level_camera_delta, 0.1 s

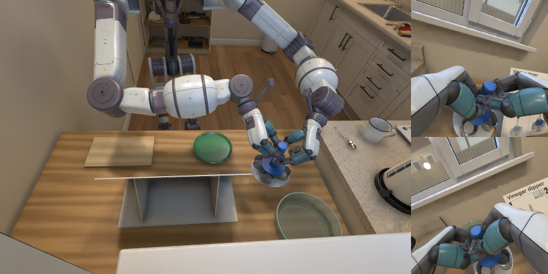R 279 540 408, 75 60 -28, -36 0 -93, 0, tips 22 45 152, 25 66 154, 9 56 79. L 286 571 407, -71 69 -13, -17 0 98, 1, tips 22 -41 153, 25 -70 154, 9 -56 78. Base. Camera 761, 5 76 65, 100 -6 0

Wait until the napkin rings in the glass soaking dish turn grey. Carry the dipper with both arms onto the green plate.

R474511535501505501500t503516495i502486495m500500500 L473510534500506500499t502484495i502516494m500500500 B500500500
